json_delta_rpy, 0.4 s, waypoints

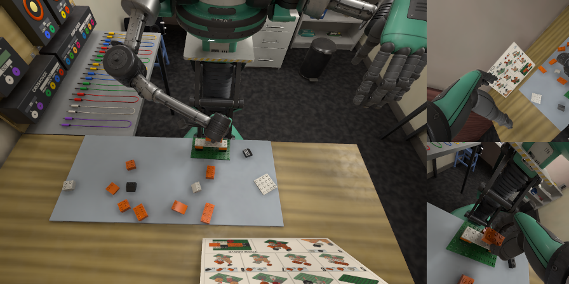R 353 -7 106, 1 0 -100, -100 10 -1, 26, tips 15 25 124, 24 67 125, 6 66 125, -10 43 56, -22 41 51. L 458 262 486, 0 0 -100, -97 25 0, 96, tips 15 12 123, 21 -106 124, 4 -106 125, -13 -107 122, -28 -104 102. Base. Camera 773 -18 739, -53 1 -85, -3 100 3

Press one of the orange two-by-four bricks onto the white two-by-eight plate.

{"right": {"position": {"x": 0.6, "y": 23.3, "z": -18.1}, "rotation": {"roll": 0.1, "pitch": 0.2, "yaw": 4.9}, "grip": 0.12, "thumb": {"thumb_x": 1.8, "thumb_y": 21.2, "thumb_z": -6.6}, "index": {"index_x": -1.9, "index_y": -11.6, "index_z": -3.0}, "middle": {"middle_x": -0.5, "middle_y": -10.9, "middle_z": -4.0}, "ring": {"ring_x": -0.3, "ring_y": -0.6, "ring_z": 0.3}, "little": {"little_x": 0.3, "little_y": 0.0, "little_z": -0.1}}, "left": {"position": {"x": -0.2, "y": -0.5, "z": 0.3}}, "base": {"forward": -0.1, "left": 0.0, "turn_left": 0.0}}
